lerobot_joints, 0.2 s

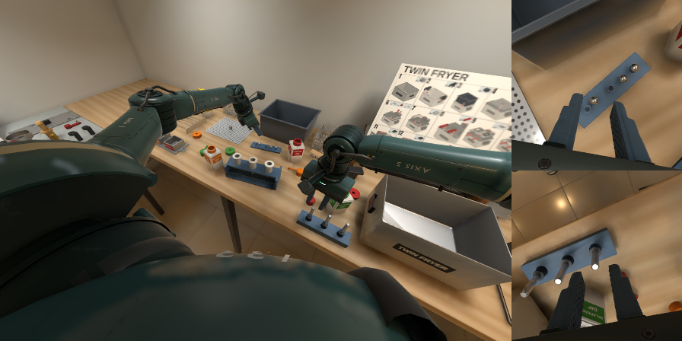R joints 92 5 -103 89 -88 77 -89, 417 50 121, 0 0 -100, 13 99 0, 28. L joints 79 47 -91 50 -76 53 -43, 654 403 100, 42 -21 -88, -62 -78 -11, 32. Torso joints 471. Base. Camera 96 44 539, 57 38 -73, 55 -83 0
{"right_j1.pos": 92.3, "right_j2.pos": 5.4, "right_j3.pos": -102.9, "right_j4.pos": 88.9, "right_j5.pos": -87.6, "right_j6.pos": 77.1, "right_j7.pos": -89.3, "right_grip.pos": 25, "left_j1.pos": 79.1, "left_j2.pos": 47.0, "left_j3.pos": -90.7, "left_j4.pos": 49.8, "left_j5.pos": -76.1, "left_j6.pos": 53.2, "left_j7.pos": -43.3, "left_grip.pos": 29, "t1.pos": 470.7, "forward.pos": 0.0, "left.pos": 0.0, "turn_left.pos": 0.0}

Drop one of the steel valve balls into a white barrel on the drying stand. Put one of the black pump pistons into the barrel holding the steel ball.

{"right_j1.pos": 92.3, "right_j2.pos": 5.4, "right_j3.pos": -102.9, "right_j4.pos": 89.0, "right_j5.pos": -87.6, "right_j6.pos": 77.1, "right_j7.pos": -89.2, "right_grip.pos": 25, "left_j1.pos": 74.0, "left_j2.pos": 43.0, "left_j3.pos": -88.5, "left_j4.pos": 42.0, "left_j5.pos": -72.4, "left_j6.pos": 48.3, "left_j7.pos": -37.8, "left_grip.pos": 29, "t1.pos": 470.8, "forward.pos": 0.0, "left.pos": 0.0, "turn_left.pos": 0.0}
